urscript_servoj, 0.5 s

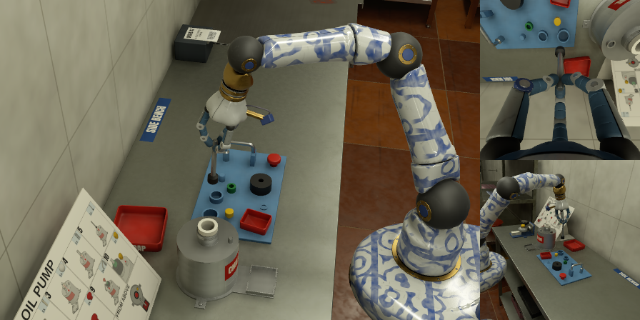R joints -125 -34 -102 83 -40 76 -35, 573 -50 252, 25 -2 -97, 53 84 12, 6, tips 0 -11 145, 10 6 145, -10 6 145. Torso joints 537. Base. Camera 374 1039 1159, 10 -75 -65, -99 -15 2
servoj([-2.1749, -0.5999, -1.7792, 1.4516, -0.6989, 1.3280, -0.6129])
rq_move(244)
set_thumb([0.000, -0.011, 0.145])
set_index([0.010, 0.006, 0.145])
set_middle([-0.010, 0.006, 0.145])
set_torso([0.537])
set_base([0.000, 0.000, 0.0000])

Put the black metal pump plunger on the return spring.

servoj([-2.4703, -0.5839, -1.7744, 1.2408, -0.6649, 1.5420, -0.6531])
rq_move(238)
set_thumb([0.000, 0.007, 0.134])
set_index([-0.013, -0.007, 0.128])
set_middle([0.014, -0.008, 0.128])
set_base([0.000, 0.000, -0.0001])
